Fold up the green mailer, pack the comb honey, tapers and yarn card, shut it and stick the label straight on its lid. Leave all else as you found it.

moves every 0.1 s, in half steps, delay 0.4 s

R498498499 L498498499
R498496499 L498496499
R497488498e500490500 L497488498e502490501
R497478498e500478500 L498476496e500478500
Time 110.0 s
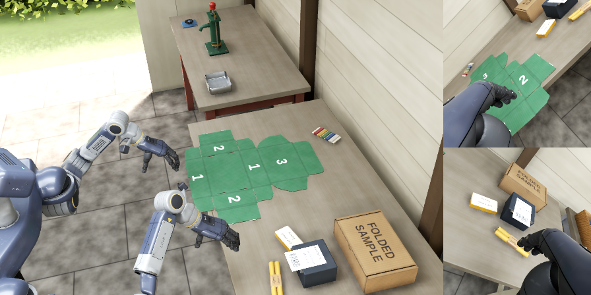C538 R475784486500600500600500503096t515488623i521606624m504606625r487607622l472604602e428765415 L422779572500600500400500496096t515512623i521394624m504394625r487393622l472396602e341779586

R497468498e500468500 L497466498e501468498
R497460498e499462502 L497458498e503462500
R500452497e500456503 L498452499e504456501
R498444499e500452503 L500446497e505450504
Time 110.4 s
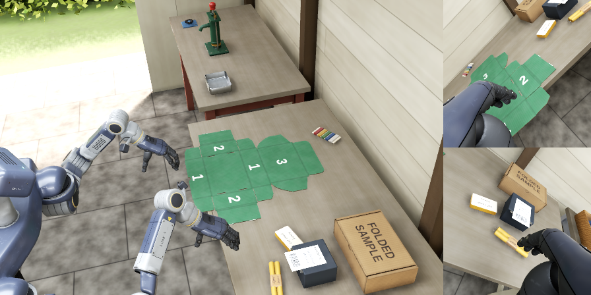C538 R475783486500600500600500504096t515488623i521606624m504606625r487607622l472604602e428764415 L422778572500600500400500496096t515512623i521394624m504394625r487393622l472396602e341779587

R497450498e500456503 L498452499e503454502
R497460498e499462502 L497460498e500462500
R498458499e499460502 L497458498e501460498
R498456499e499456502 L497454498e503456500
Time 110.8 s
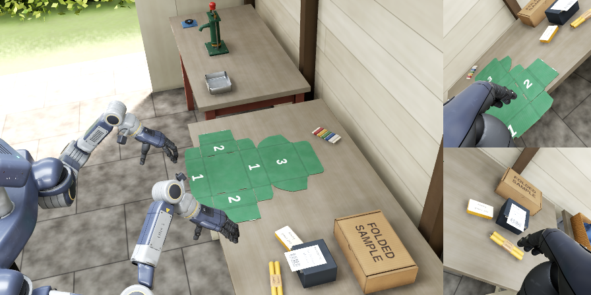C538 R475772486500600500600500503096t515488623i521606624m504606625r487607622l472604602e428753415 L423767572500600500400500496096t515512623i521394624m504394625r487393622l472396602e342767587

R497456498e500456500 L498454499e502456501
R498460496e500460500 L498458499e500460500
R500458497e500460500 L497458498e500460500
R498456499e500458503 L497456498e502458501
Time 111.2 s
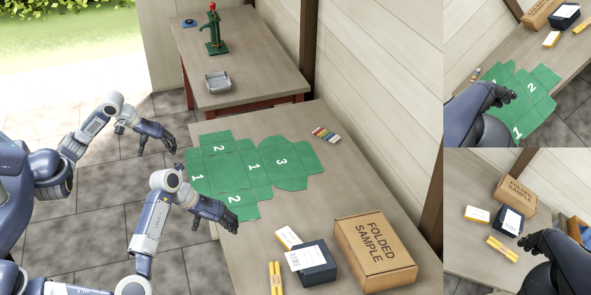C538 R475763486500600500600500503096t515488623i521606624m504606625r487607622l472604602e428746416 L422758572500600500400500496096t515512623i521394624m504394625r487393622l472396602e341760587

R497462498e499462502 L497462498e503464500
R497462498e500462500 L500462497e501464498
R497456498e499458502 L500456497e503458500
R497452498e500454503 L497452498e502454501
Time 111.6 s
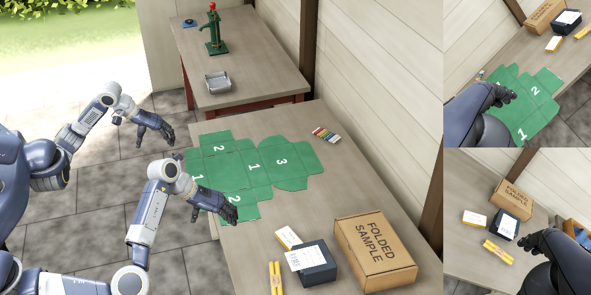C538 R475754486500600500600500503096t515488623i521606624m504606625r487607622l472604602e428737415 L422749572500600500400500496096t515512623i521394624m504394625r487393622l472396602e341751587

R497456498e500458503 L497456498e500458500
R500456497e499458502 L497456498e500458500
R498456499e500458500 L497456498e501458498
R497456498e500456500 L497456498e500458500
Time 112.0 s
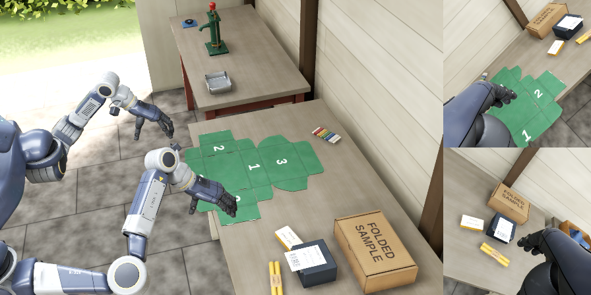C538 R475745486500600500600500503096t515488623i521606624m504606625r487607622l472604602e428728415 L423740572500600500400500496096t515512623i521394624m504394625r487393622l472396602e342742587

R497460498e500460500 L498460499e500460500
R497468498e500464500 L498468499e500466497
R497478498e500474500 L497478498e500476497
R498488496 L498488496
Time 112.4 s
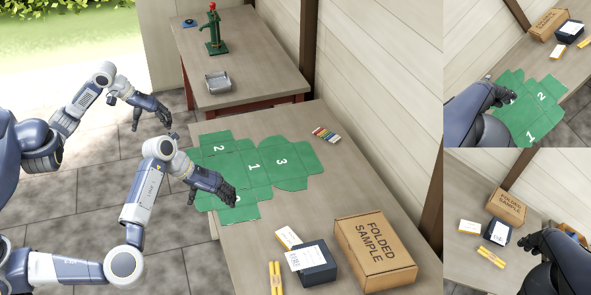C538 R475735486500600500600500504096t515488623i521606624m504606625r487607622l472604602e428716415 L422730572500600500400500496096t515512623i521394624m504394625r487393622l472396602e341730587

hold
hold
hold
L497496498
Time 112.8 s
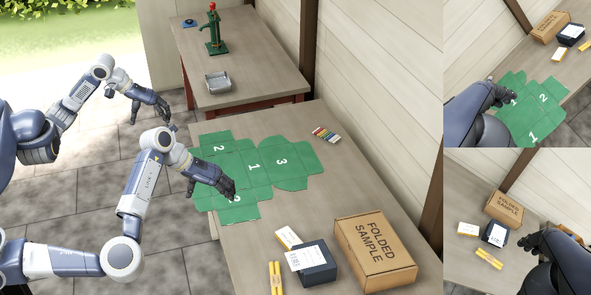C538 R475730486500600500600500503096t515488623i521606624m504606625r487607622l472604602e428711415 L422725572500600500400500496096t515512623i521394624m504394625r487393622l472396602e341726586

hold
B501502501
B502507502
B505514503
R499500504 B507522504
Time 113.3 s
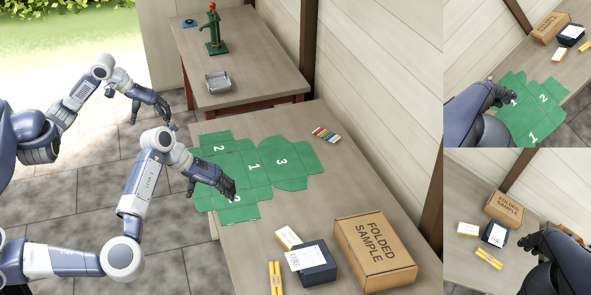C538 R475730486500600500600500503096t515488623i521606624m504606625r487607622l472604602e428711415 L423725572500600500400500496096t515512623i521394624m504394625r487393622l472396602e341725587

B510528506
B511534508
B513539510
B515544510
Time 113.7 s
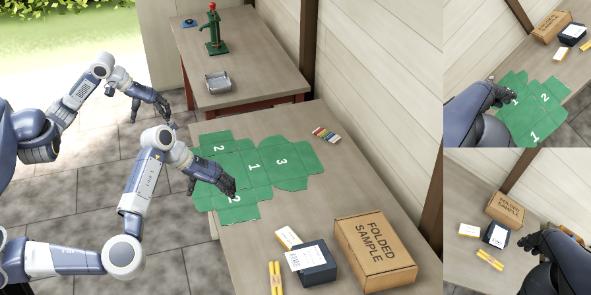C538 R475730488500600500600500504096t515488623i521606624m504606625r487607622l472604602e430711419 L423724574500600500400500496096t515512623i521394624m504394625r487393622l472396602e341725590

B516549511
B517553512
B518556513
B519558514
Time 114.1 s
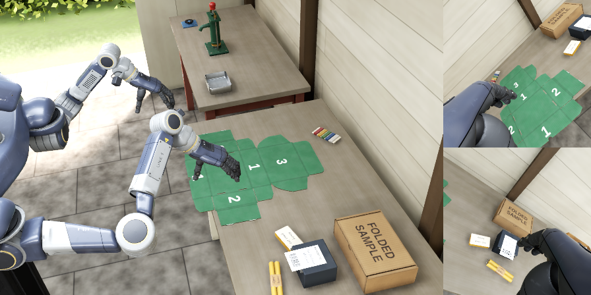C538 R479730507500600500600500506096t515488623i521606624m504606625r487607622l472604602e435711435 L425725591500600500400500493096t515512623i521394624m504394625r487393622l472396602e342725604

B520560514
B520562514
B520562514
B520561514
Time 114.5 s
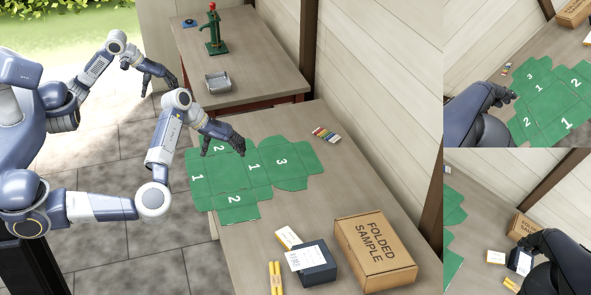C538 R484730539500600500599500510096t515488623i521606624m504606625r487607622l472604602e444711470 L426725621500600500401500489096t515512623i521394624m504394625r487393622l472396602e344725634

B520560514
B519558514
B518555513
B518552512
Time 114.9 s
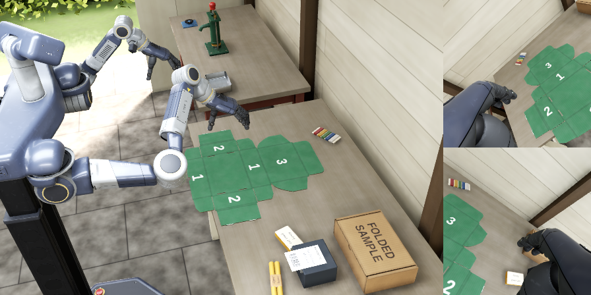C538 R488730573500600500599500515096t515488623i521606624m504606625r487607622l472604602e451711502 L427725653500600500401500485096t515512623i521394624m504394625r487393622l472396602e344725662

B516548511
B514543510
B512538509
B511532507
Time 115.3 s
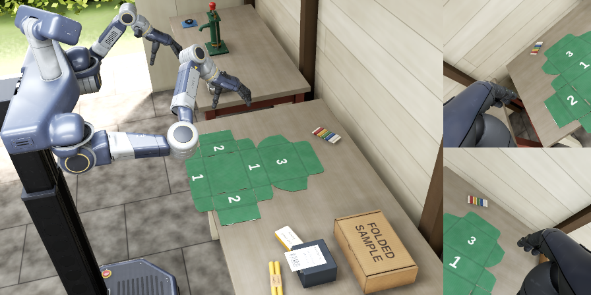C538 R491730605500600500598500519096t515488623i521606624m504606625r487607622l472604602e456711531 L426725682500600499402500481096t515512623i521394624m504394625r487393622l472396602e343725687

B509526506
B507520504
B504513503
B502506501
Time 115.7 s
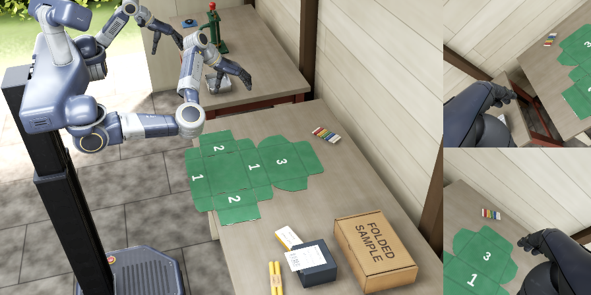C538 R492730626500600500598500521096t515488623i521606624m504606625r487607622l472604602e459711548 L425725701500600499402500478096t515512623i521394624m504394625r487393622l472396602e342725701

hold
hold
hold
hold
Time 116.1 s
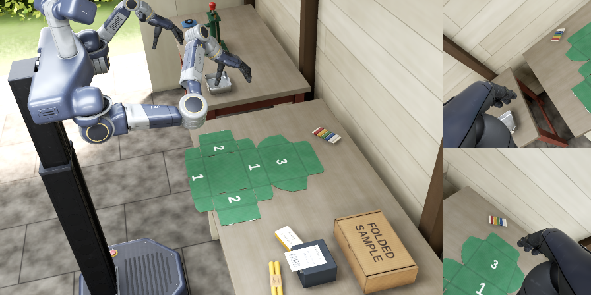C538 R492730637500600500597500523096t515488623i521606624m504606625r487607622l472604602e460711559 L424725712500600499403500477096t515512623i521394624m504394625r487393622l472396602e341725710

hold
hold
hold
hold
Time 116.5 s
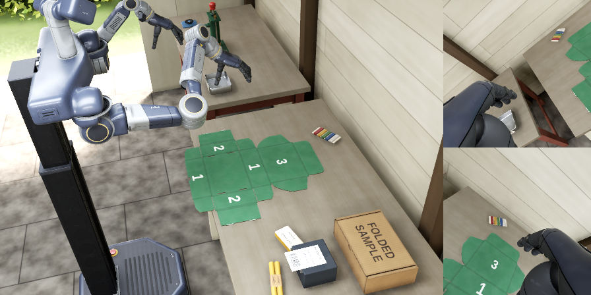C538 R492730637500600500597500523096t515488623i521606624m504606625r487607622l472604602e460711559 L424725711500600500403500477096t515512623i521394624m504394625r487393622l472396602e341725711

hold
hold
Rm500497500
Ri498500500m500480498r500487501l500497502
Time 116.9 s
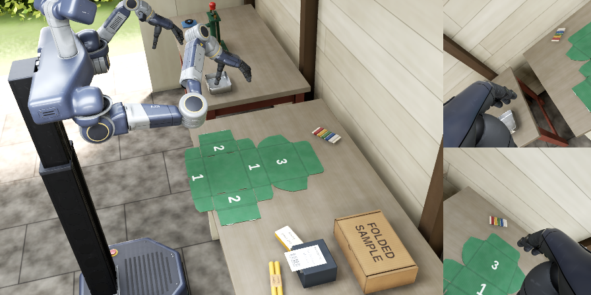C538 R492730638500600500597500523096t515488623i521606624m504606625r487607622l472604602e460711559 L424725712500600499403500477096t515512623i521394624m504394625r487393622l472396602e341725711

Ri496500500m501453483r500460494l502476507
Ri495500500m502445459r502440468l506444494
Rm502462455r503450451l507440465
Ri498500500m501486468r503477455l504464454
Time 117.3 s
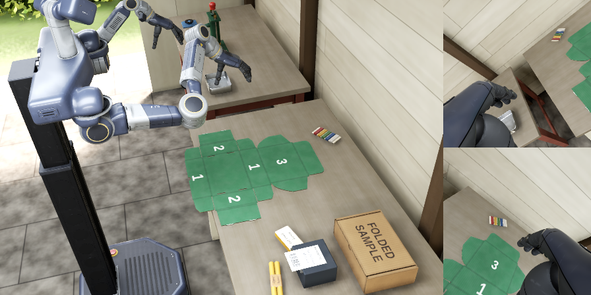C538 R492730637500600500597500523096t515488623i521606624m504604625r487606622l472604602e460711559 L424725712500600500403500477096t515512623i521394624m504394625r487393622l472396602e341725711

Rl501492468
Rl500501486
Rr500500497l501501494
R498500496
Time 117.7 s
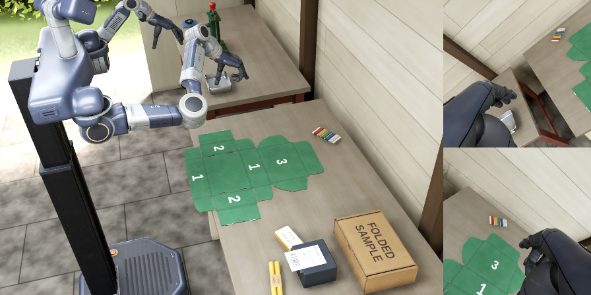C538 R492730637500600500597500523071t515488623i516604624m506545582r490541582l478540583e460711559 L424725712500600500403500477096t515512623i521394624m504394625r487393622l472396602e341725711

R501506493500498500500
R504516488500496503500e498524496
R508528481500494503500e498538490
R510538475501494506500e495548483
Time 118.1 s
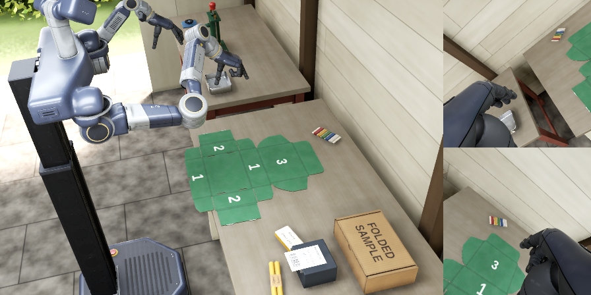C538 R492730637500600500597500523072t515488623i515605624m506544574r490540567l479539560e460711559 L424725712500600500403500477096t515512623i521394624m504394625r487393622l472396602e341725711

R515546468501492506500e492558478
R517554460502492507500e487568474
R519560451503492505500e481576469
R521564442503494505500e473582466
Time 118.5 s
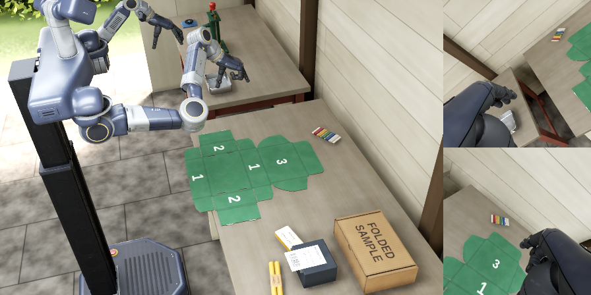C538 R493734636498600500597502525072t515488623i515606624m506544574r490540566l479539559e460715558 L424725712500600500403500477096t515512623i521394624m504394625r487393622l472396602e341725711

R521568432503496505500e465586464
R521572422e455588464
R520574414503500502500e446584465
R514574406503502502500e439580467
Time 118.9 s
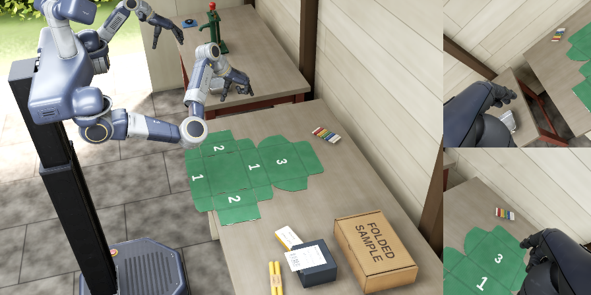C538 R497745628493600501595506531072t515488623i515606624m506544574r490540566l479539559e457730552 L424725712500600500403500477096t515512623i521394624m504394625r487393622l472396602e341725711

R510574401500506503500e433574472
R504574396497508500500e429566477
R498572396496508502500e429558479
R492568398496510502500e432550486
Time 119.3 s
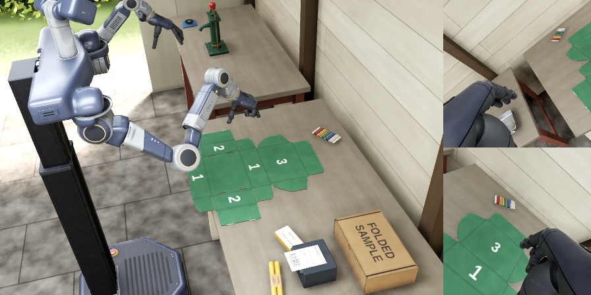C538 R502761612490599503594508533072t515488623i515606624m506544574r490540566l479539559e448749544 L424725712500600500403500477096t515512623i521394624m504394625r487393622l472396602e341725711

R487562405493510502500e436542490
R483554412493508502500e444532493
R482544427493508502500e451524497
R482534442493506502500e463518498
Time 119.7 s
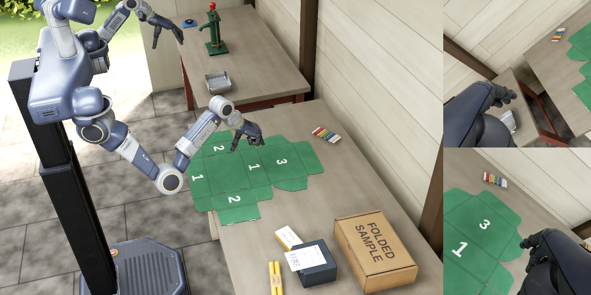C538 R503777590489599503595510528072t515488623i515606624m506544574r490540566l479539559e432764538 L424725712500600500403500477096t515512623i521394624m504394625r487393622l472396602e341725711

R485524458496504502500e473512499
R492514475497504500500
hold
hold
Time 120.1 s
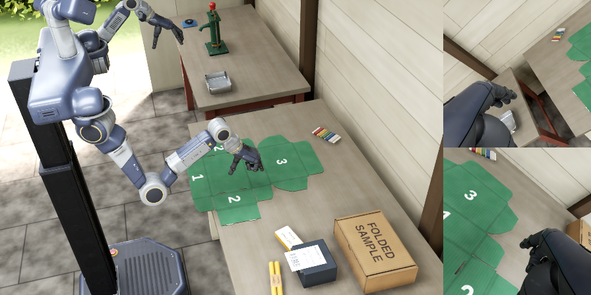C538 R500789571487599499597513521072t515488623i515606624m506544574r490540566l479539559e419771536 L424725712500600500403500477096t515512623i521394624m504394625r487393622l472396602e341725711

R498498499
hold
hold
hold
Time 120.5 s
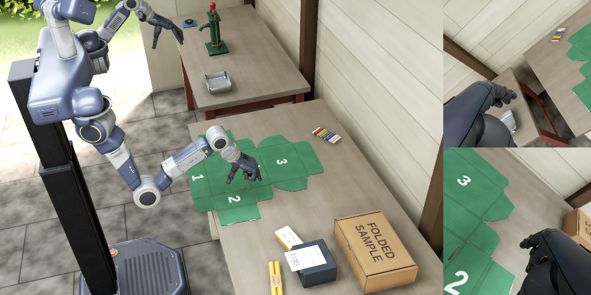C538 R498793565487599497597514518072t515488623i515606624m506544574r490540566l479539559e415773536 L424725712500600500403500477096t515512623i521394624m504394625r487393622l472396602e342725711

hold
R497498498
hold
R498500496
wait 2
L500498497
L504498498501500498500
L514498498501500496500e519510502
L527500498499500492500e530522501
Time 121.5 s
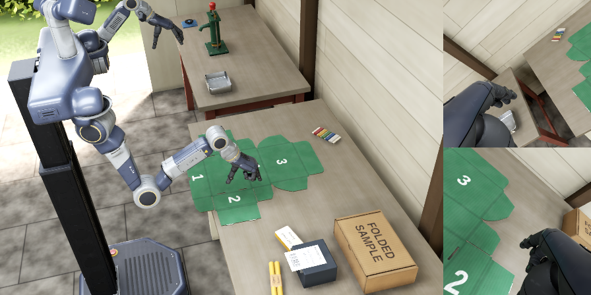C538 R498793565487599497597514518072t515488623i515606624m506544574r490540566l479539559e415773536 L424725712500600500403500477096t515512623i521394624m504394625r487393622l472396602e342725711

L538500497499500492500e543528501
L549502496499502489500e554532500
L559504493498500486500e561540495
L566508488497500488500e570546489
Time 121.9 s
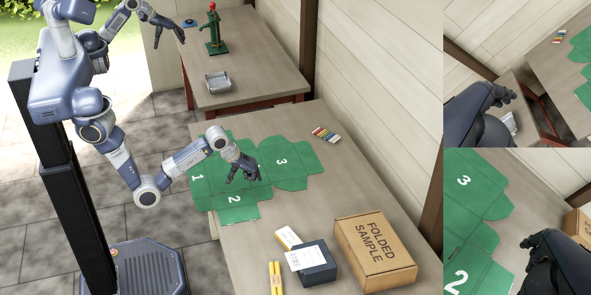C538 R498793565486599497597514518072t515488623i515606624m506544574r490540566l479539559e415773536 L427725712502600500403502477096t515512623i521394624m504394625r487393622l472396602e343726711

L571514485496498486500e580548480
L576522482494498488500e582554471
L581530475493498489500e582556461
L581538470493498492500e580556451
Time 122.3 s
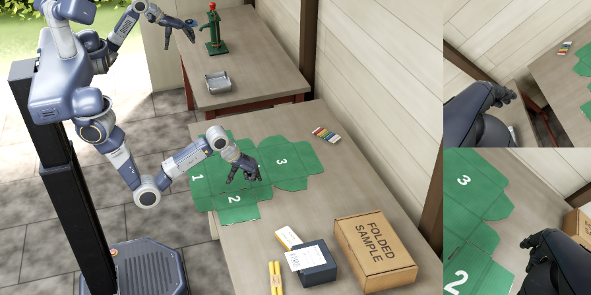C538 R498793565487599497597514518072t515488623i515606624m506544574r490540566l479539559e415773536 L441726711512599498403511477096t515512623i521394624m504394625r487393622l472396602e358736710

L577548464494496495500e577556442
L575556460494496498500e571554434
L568564457496498502500e563550428
L560572453498498506500e554544423
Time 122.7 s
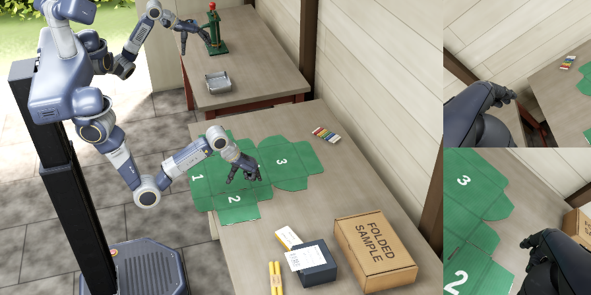C538 R498793565487599497597514518072t515488623i515606624m506544574r490540566l479539559e415773536 L457732707519598493405516475096t515512623i521394624m504394625r487393622l472396602e371744705

L552578452501500508500e544542420
L540584450504500511500e534538419
L531588448506502515500e523534423
L520590447506504518500e513528429
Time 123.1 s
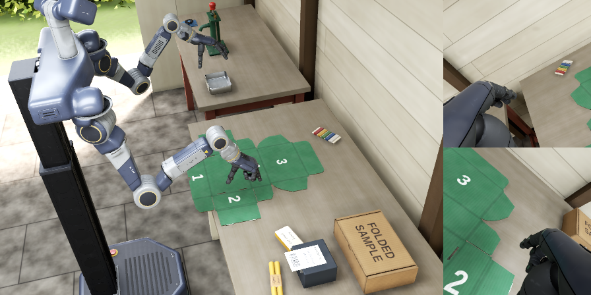C538 R498793565487599497597514518072t515488623i515606624m506544574r490540566l479539559e415773536 L475747698518598489405514472096t515512623i521394624m504394625r487393622l472396602e390758687

L508590448508504519500e505526433
L500586452509504517500e498524439
L494580457509506517500e494520447
L489570463510506516500e492516455
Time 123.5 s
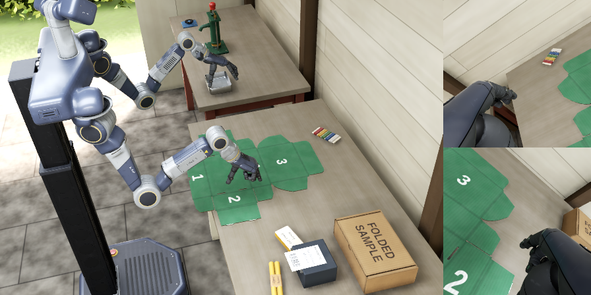C538 R498793565486599497597514518072t515488623i515606624m506544574r490540566l479539559e415773536 L481764688508599491404506474096t515512623i521394624m504394625r487393622l472396602e395764674

L487560469510506516500e490512464
L486548473508504512500e491508473
L487534482507504508500e492506481
L492520488503502505500e497504488
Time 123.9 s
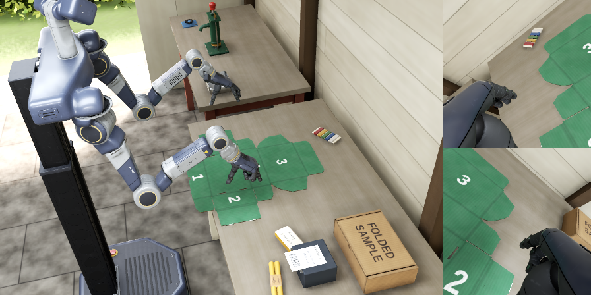C538 R498793565486599497597514518072t515488623i515606624m506544574r490540566l479539559e415773536 L481783678494600498403494478096t515512623i521394624m504394625r487393622l472396602e395769660

R497498500 L497508495
L497502498
hold
hold
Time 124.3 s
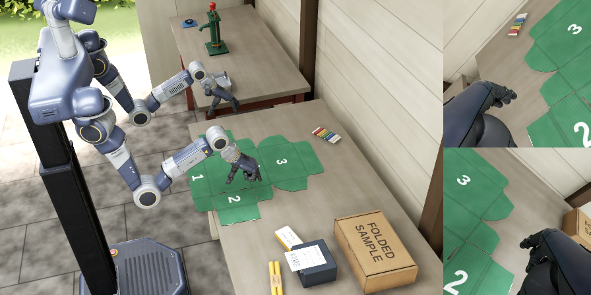C538 R498793565486599497597514518072t515488623i515606624m506544574r490540566l479539559e415773536 L478793674485599504403486480096t515512623i521394624m504394625r487393622l472396602e392772653

hold
hold
L497498500
hold
L497498500
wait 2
R498538499 L498536499502502501500
R498578499 L498576499
R498596499502498501500 L497594498
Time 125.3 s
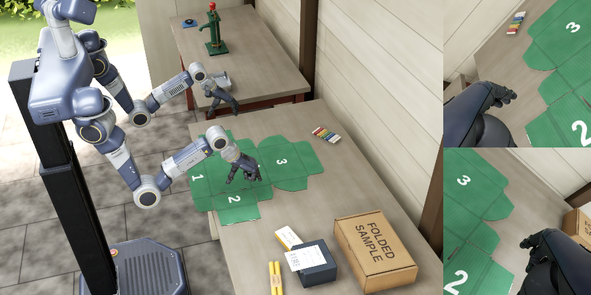C538 R498793565486599497597514518072t515488623i515606624m506544574r490540566l479539559e415773536 L478793673485599504403486480096t515512623i521394624m504394625r487393622l472396602e392772653

R500590500 L498590499
R500580500 L498580499
R498568499 L497568500
R498552499 L497552500
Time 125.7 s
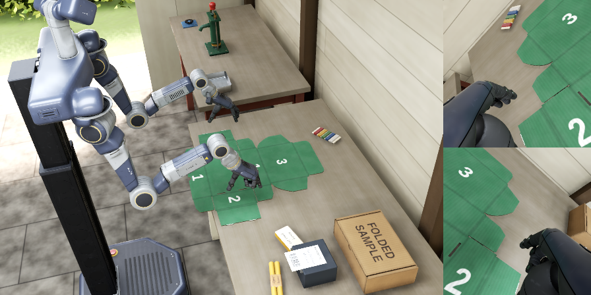C538 R498804565486599497597514518072t515488623i515606624m506544574r490540566l479539559e412774536 L478804673484599504403485481096t515512623i521394624m504394625r487393622l472396602e389773652

R497536500 L497536500
R497518500 L498516499
L498506499
hold
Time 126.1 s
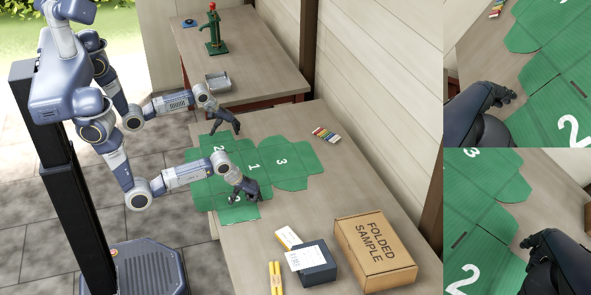C538 R499822565486599498597515519072t515488623i515606624m506544574r490540566l479539559e407776537 L478822673484599504403485481096t515512623i521394624m504394625r487393622l472396602e385775651

hold
Lm500498500
hold
R498502499
